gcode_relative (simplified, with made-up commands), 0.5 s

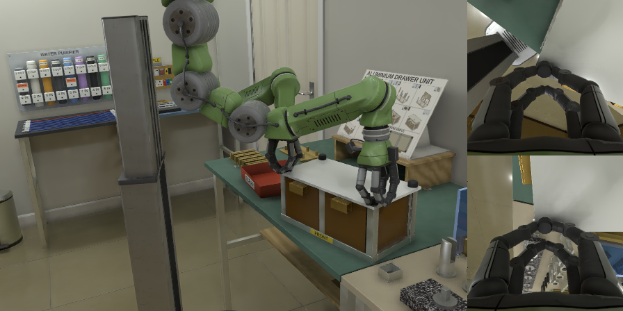R 506 -389 177, 6 -9 -99, 83 55 0, 18, tips 19 -17 146, 18 17 146, -18 4 145, -18 -5 145. L 313 -116 177, -6 -8 -99, 83 -56 0, 18, tips 19 15 145, 18 -19 145, -18 -5 145, -18 4 145. Base. Camera 131 -1343 621, 3 95 -30, 100 -5 -6

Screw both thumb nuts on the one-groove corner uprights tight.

T1 G91 G1 X-7.3 Y-1.9 Z0.1 A0.1 B-0.2 C-26.2 S3.1
T2 G91 G1 X0.0 Y0.0 Z0.0 A0.0 B0.0 C0.0 S2.9
